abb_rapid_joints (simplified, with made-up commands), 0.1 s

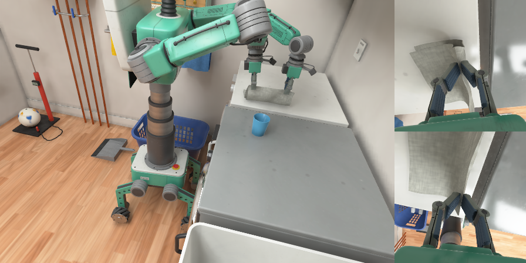R joints 120 4 63 100 -72 -64 90, 452 11 935, 15 -1 -99, -6 -100 0, 4. L joints 107 -3 63 56 -60 -77 48, 607 -1 935, 1 0 -100, -7 -100 0, 4. Torso joints 263. Base. Camera 256 -1084 1455, -4 80 -60, 99 10 7
T_ROB_R: MoveAbsJ [119.9,4.5,63.5,100.3,-71.9,-63.9,90.0], v10, fine, tool0;
T_ROB_R: g_MoveTo 3.7;
T_ROB_L: MoveAbsJ [107.4,-3.0,62.7,55.8,-60.0,-77.4,47.7], v10, fine, tool0;
T_ROB_L: g_MoveTo 3.6;
Set_torso [263.1];
Set_base [0.0,0.0,0.0];

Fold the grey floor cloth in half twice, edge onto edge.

T_ROB_R: MoveAbsJ [118.7,6.2,60.7,103.4,-74.9,-61.1,91.5], v200, fine, tool0;
T_ROB_R: g_MoveTo 0.0;
T_ROB_L: MoveAbsJ [104.8,-5.7,62.0,53.5,-60.7,-75.7,48.4], v200, fine, tool0;
T_ROB_L: g_MoveTo 0.0;
Set_base [-0.1,0.0,0.0];
